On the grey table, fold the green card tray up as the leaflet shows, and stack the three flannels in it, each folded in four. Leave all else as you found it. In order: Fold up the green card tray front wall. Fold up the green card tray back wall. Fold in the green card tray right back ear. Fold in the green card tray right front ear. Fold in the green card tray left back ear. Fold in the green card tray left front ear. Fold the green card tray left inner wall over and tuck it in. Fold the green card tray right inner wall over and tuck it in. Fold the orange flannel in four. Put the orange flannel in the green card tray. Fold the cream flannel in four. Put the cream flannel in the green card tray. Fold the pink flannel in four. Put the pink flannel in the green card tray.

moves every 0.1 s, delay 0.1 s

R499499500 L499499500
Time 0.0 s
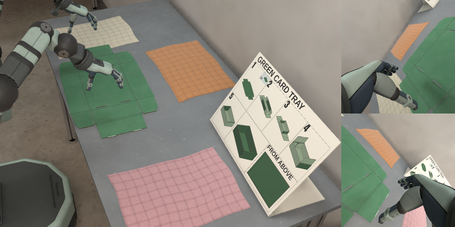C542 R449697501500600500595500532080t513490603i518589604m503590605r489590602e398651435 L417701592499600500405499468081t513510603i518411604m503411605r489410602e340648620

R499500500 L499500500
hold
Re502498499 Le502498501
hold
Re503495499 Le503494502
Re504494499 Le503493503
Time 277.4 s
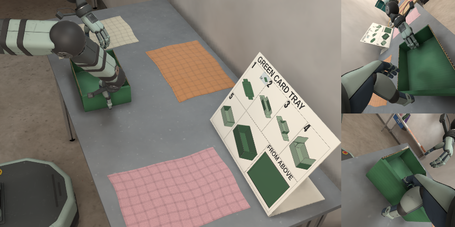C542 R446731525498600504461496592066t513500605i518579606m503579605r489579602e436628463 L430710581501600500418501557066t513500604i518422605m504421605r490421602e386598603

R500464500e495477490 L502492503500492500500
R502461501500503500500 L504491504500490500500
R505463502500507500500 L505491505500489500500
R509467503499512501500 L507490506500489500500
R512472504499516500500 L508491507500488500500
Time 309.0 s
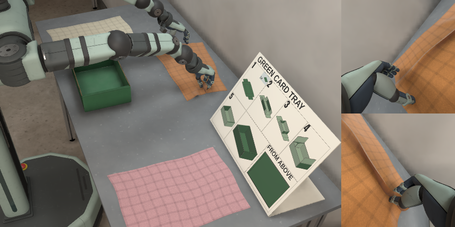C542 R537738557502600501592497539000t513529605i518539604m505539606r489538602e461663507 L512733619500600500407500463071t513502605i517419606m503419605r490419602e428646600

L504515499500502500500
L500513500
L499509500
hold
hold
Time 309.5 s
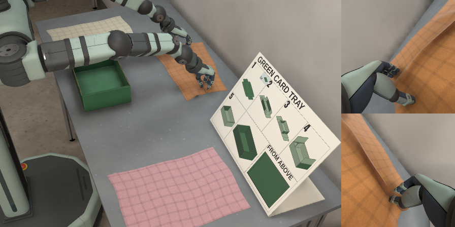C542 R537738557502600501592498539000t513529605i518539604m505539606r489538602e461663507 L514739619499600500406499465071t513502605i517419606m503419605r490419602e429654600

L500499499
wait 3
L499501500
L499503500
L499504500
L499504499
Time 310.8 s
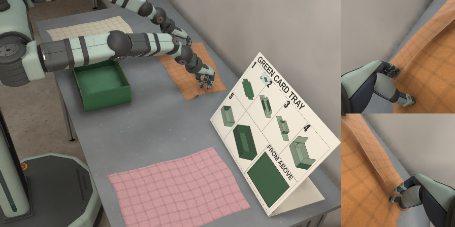C542 R537738557503600501592497539000t512529605i518539605m504539606r489538602e461663508 L514741619500600500406500465071t513503604i517419606m503419605r490419602e429656600

hold
hold
L498506499
Lt500498501m501499501
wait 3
Lt500498500m500499501
Lt500497500i500501500m500501500r500501500
Lt500491501i500505501m500503500r500505500
Lt501484501i500509501m500505500r500506500
Lt501486501i500506500
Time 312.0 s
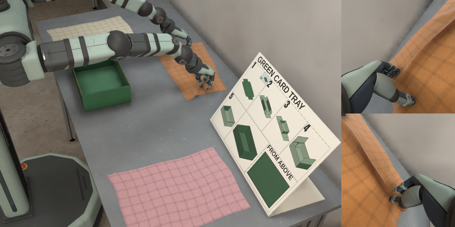C542 R537738557502600501592497539000t512529605i518539605m503539606r489538602e461664508 L514740619500600500406500465069t512502605i517421606m503420605r490422602e429656599

R498505499500500500500 Lt501492501i500502500r500503500
Lt501496500r500503500
Lt500498500m500501500r500503500
Lt500499500
Li500499499
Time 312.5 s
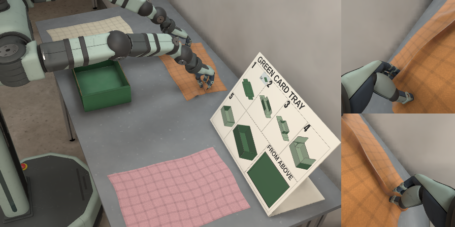C542 R537738557503600501592497539000t512529605i519539605m503539606r489538602e461663507 L514740618500600500406500465060t512497605i517425606m504424605r490428602e429656600

Lt501500500
hold
Lr500501500
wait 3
Lt500497500i500501500m500501500
Lt501487500i500507501m500504500
Lt501476498i500513500m500508500r500501500
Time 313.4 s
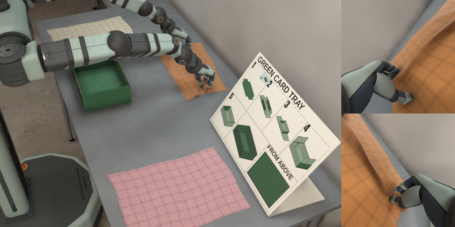C542 R537738557503600501592497539000t512529605i518539605m503539606r489538602e461663507 L514740619500600500406500465060t512497605i517425605m504425605r490429602e429656600

Lt502469496i500516499m500510499r500502500
L498506500t502472494i500516498m500511499r500505500
Lt502478493i500517497m500513499r500507500
Lt501486495i500515497m500513499r500510500
Lt501491497i500512497m500511499r500511500
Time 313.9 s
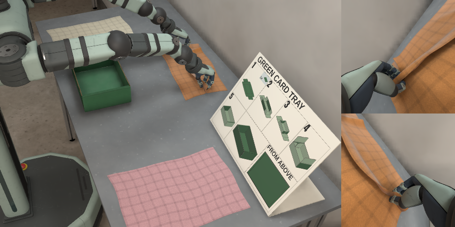C542 R537738557503600501592497539000t512529605i518539605m503539606r489538602e461663507 L514741619500600500406500465006t514462599i517447603m504442604r490435602e429656600

Lt501493498i500509498m500507499r500511500
Lt501493497i500510497m500506499r500510500
Lt501492497i500511497m500506499
Lt501491496r500505500
Lt501490496i499512496m500506498
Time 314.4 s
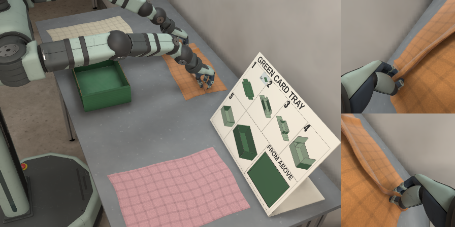C542 R537738557503600501592497540000t512529605i518539605m503539606r489538602e461663507 L514741619501600500406501465000t515460599i518450604m503449604r490449602e429656600

Lt501489495i499512496m500507498r500503500
Li499513496r500503500
R498504499 Lt501488495
R498503499 L497503499i499514495m501507497
R498501499 L497502499t501486494r500502499
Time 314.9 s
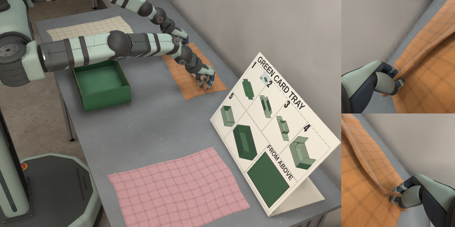C542 R537738557503600501592497539000t512529605i518539605m503539606r489538602e461663507 L514741619501600500406501465000t515461600i517450605m503451604r490453603e429656600

R498498499 L497498500t501486493i500515494m501508497
R498493499 L497494500r500502500
R498488499 L498489500t501486493m500508497
R498484499 L498484499
R497482498 L497482499
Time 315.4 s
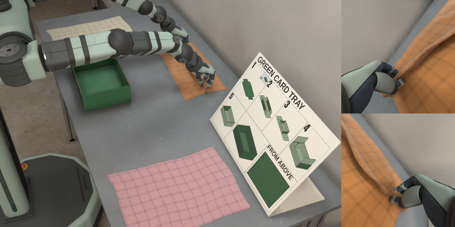C542 R537735557502600501592497539000t512529605i518539605m503539606r489538602e461659506 L514738619500600500406500465000t515461600i518450605m504452605r490455603e429652600

R496481498500501501500 L496481499500501500500t501485493r500501500
R495481498499502501500 L494481499i498516494
R493481498499502501500 L493480498
R492481497500502501500 L491481498t501485492i499517493m500508496
R491482496500502501500 L490481497500501501500r500501500
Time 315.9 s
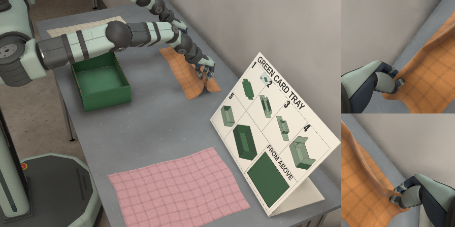C542 R535726556501600500593499537000t512529605i518539605m503539606r489538602e461651504 L512728618500600500406500466000t514460601i517449606m504452605r490456603e426642599

R490482496499502501500 L489482497t501484492m500509497
R489482496499502501500 L489483497
R488483495 L488484497500501500500i497517493
R487485495500501501500 L487484496t500483491i497518493m501509496r500501499
R486487495500501500500 L486485495
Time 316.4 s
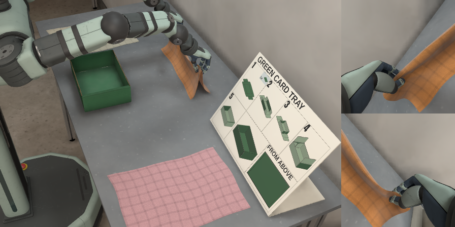C542 R531717554500600499594500534000t512529605i519539605m503539606r489538602e460644501 L507720617499600500406499467000t516461601i519450606m503453605r490457603e423633599

R486488495500502500500 L486487495
R488489495 L487490496500501500500r500501500
R489492496 L489492497t501482491i500519492
R491494496 L491493497
R493495498500501500500 L493495498
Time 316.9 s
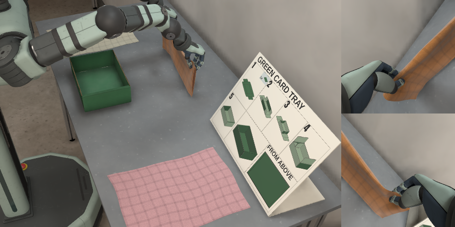C542 R524712552500600499595501533000t512529605i519539605m503539606r489538602e459637496 L501714614499600500405499468000t515461601i517450606m503453605r490458602e418625599

R495497498 L495497499
R496499499 L497498499m501509495
R498499499
hold
hold
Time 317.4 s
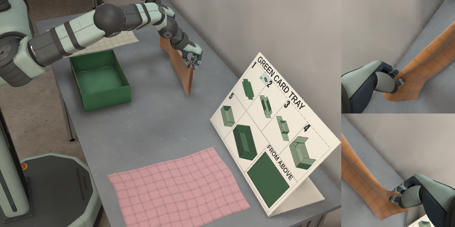C542 R522711551499600499595501532000t512529605i519539605m503539606r489538602e458635494 L499713614499600500405499468000t516461601i519450606m503453606r490458602e417623598

hold
hold
hold
R498500500 L498500500
R497501499 L497501500500500499500
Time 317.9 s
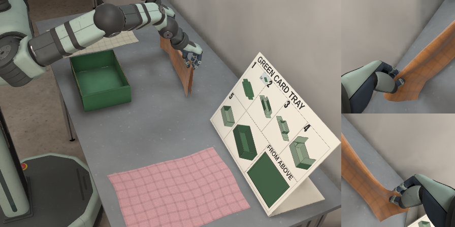C542 R522711551499600499595501532000t512529605i519539605m503539606r489538602e458635494 L499713614499600500405499468000t516461601i519450606m503453606r490458602e417623598

R495503499501500499500 L495503499
R493505498 L493505498500500499500
R491507497501500498500 L491507497501500498500
R490509496e503506493 L490509496501500497500
R488511496501500498500 L488511496501500497500
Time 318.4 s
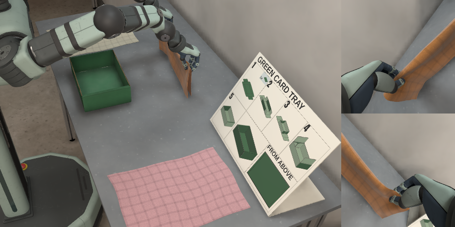C542 R520714550502600501595498532000t512529605i518539605m503539606r489538602e459635491 L497716613501600500405501468000t516461601i519450606m503453606r490458602e416622598

R487513495501500497500 L487513496501500497500
R485514495501500497500 L486514496
R485514495501500498500 L485515495501500498500
R485514495501500498500 L485514495501500497500
R485515495501500497500 L485514495501500497500
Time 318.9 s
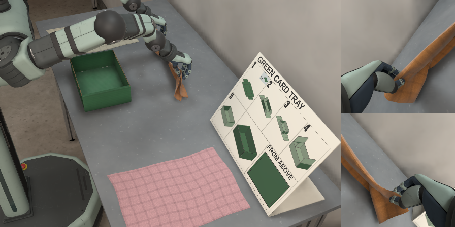C542 R513721548506600502595494532000t512529605i518539605m503539606r489538602e460637487 L490723611506600502405506469000t516461601i519450606m503453606r490458602e417623598

R485515495501500497500 L485515496501500497500
R485514495501500497500 L485515495
R484513495 L484514495500500498500
R484513495501500498500 L484513495501500497500
R484513495 L484513496
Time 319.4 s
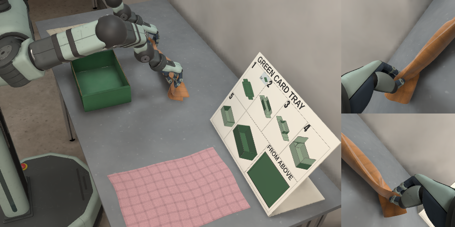C542 R506729546510599504594489532000t512529605i518539605m503539606r489538602e461639486 L482731608511599503406511469000t516461601i519450606m503453606r490458602e418625598

R485512495500500498500 L485513495500500499500
R486510496 L487511495500500499500
R488508497 L488509496
R490507497 L490507497
R492506497 L492505498
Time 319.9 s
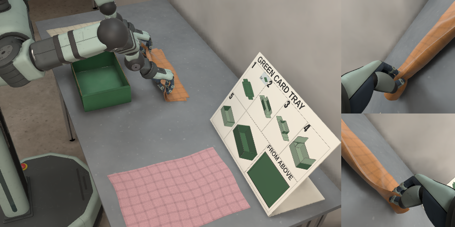C542 R500734544513599504594487531000t512529605i518539604m503539605r489538602e461641486 L476736606513599504406513469000t516461601i519450606m503453606r490458602e420627597

R494503498 L494503498500500499500
R496502499 L496502499
hold
hold
R499499500501500499500 L499499500
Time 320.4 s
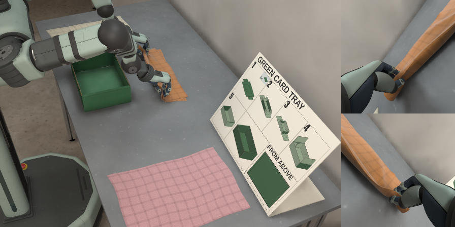C542 R497736543513599504594487531000t512529605i518539604m503539605r489538602e462642486 L474738605513599504406514469000t516461601i519450606m503453606r490458602e420628597

hold
hold
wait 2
Rt503522491i498492496m500499498r499507502 Lt499489495i498512495m501503498r499495502
Rt500496501i501516504m499521503r497525504 Lt497513503i499493500m500486501r498480503
Rt500471501i500539503m499540502r500541501 Lt497536504i500474500m500470500r499465501
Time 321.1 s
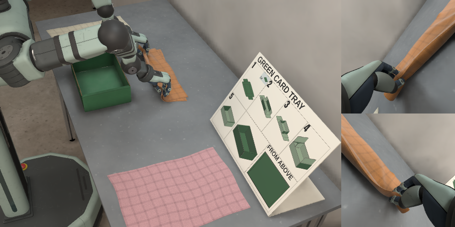C542 R497736543513599505594486531000t512529605i518540605m503540605r489542603e462642486 L474738605514599504406514469000t515461601i518449606m503452606r489456603e420628597

Rt500463499i500542500m500541499r500538498 Lt498542503i500470500m500473500r500471499
Rt500470498m502526497r502523496 Lt499530500i500477499m501482499r502483498
Ri499513497m502512497r502510497 Lm501491499r501491498
hold
Rm500502500 Lr500496499
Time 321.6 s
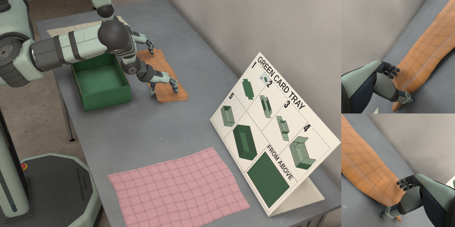C542 R497736543513599505594486531077t512494604i518584606m504584605r489584602e462642486 L474738605513599504406514469069t512501605i518419606m504421606r490421603e420628597

Ri500501500r500501500
R498499500499500501500 L498499500500500501500
R497498499 L497498499
R497497499499500502500 L497497499499500502500
R496497499 L497497499499500502500
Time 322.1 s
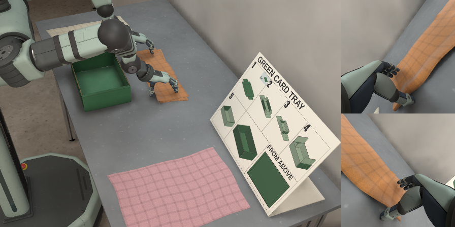C542 R497736543512599504594487531079t512494604i518586605m503585605r489586602e462642486 L473738605512599504406513469071t512502604i518419605m504420605r490418602e420627597

R496496499500500502500 L496496499499500502500
R495495499499500503500 L495495499499500503500
R495493498499500503500 L494494498499500503500
R494491498499500503500 L493492498499500503500
R494490498499500503500 L493490499499500503500
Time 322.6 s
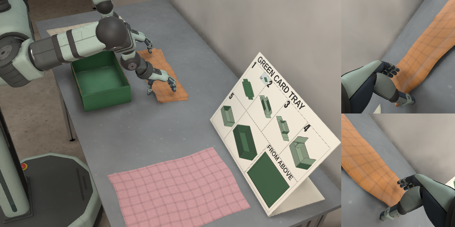C542 R495734542507600503595492532079t512494604i518585605m503585605r489586602e461639485 L471736604507600502405508469071t512502604i518419605m504420605r490418602e418625597

R495487499499500503500e498494495 L495486500499500503500
R496484499499500503500 L496484500499500503500
R497481499499500503500 L496481501499500503500
R498478500499500503500 L497479502499500503500
R498482501499498502500 L497482503
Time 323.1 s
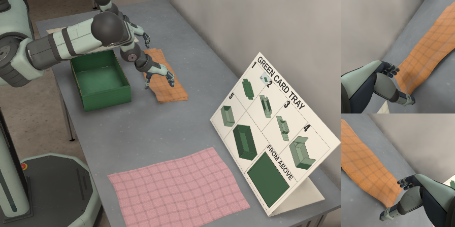C542 R493725541501600501595499532079t512494604i518585605m503585605r489586602e458633482 L469727605501600500405501468071t512502604i518419605m504420605r490418602e412616597

R499490502499496501500 L498488503500501501500
R500493505500491500500 L497491504
R500492508500487500500 L497488506500501500500
R499490509500484500500 L495485508500501500500
R499490510500482500500 L493483509500502500500
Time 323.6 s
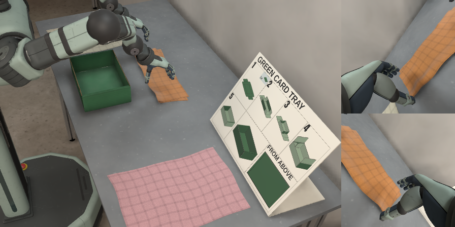C542 R493720544500600500587500549079t512494604i518585605m503585605r489586602e457631478 L468720607500600500405500470071t512502604i518419605m504420605r490418602e406611599

R499491511500481500500 L492484510500502500500
R500493511500482500500 L492485511500502500500
R500495512500482500500e503507495 L492487512500502500500
R499498512500481500500 L491489513500502500500
R499499512501481500500 L490491513500502500500
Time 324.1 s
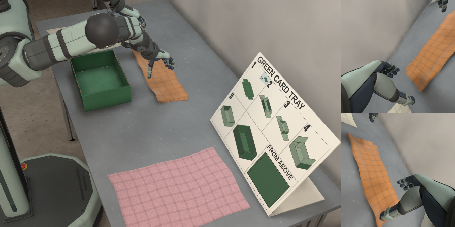C542 R493717551500600500566500575079t512494604i518585605m503585605r489586602e458632475 L464713613500600499404500474071t512502604i518419605m504420605r490418602e399607604

R499500512501482500500 L489492514501503500500
R499500513500482500500 L488493514
R499500514500482499500 L487493514500502500500
R499500514500482500500 L487494514500502500500
R498501514500481500500 L487494514500503500500
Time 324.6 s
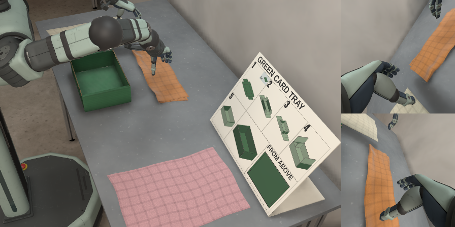C542 R493717557500600500540500592079t512494604i518585605m503585605r489586602e459634477 L459710620500600500403500478071t512502604i518419605m504420605r490418602e393605608

R499501514501481500500 L486495514
R499501514501482500500 L486495513500502500500
R499501514500482500500 L486496513500502500500
R498502515500482500500 L486497513500502500500
R499503516501482500500 L486498513500502500500
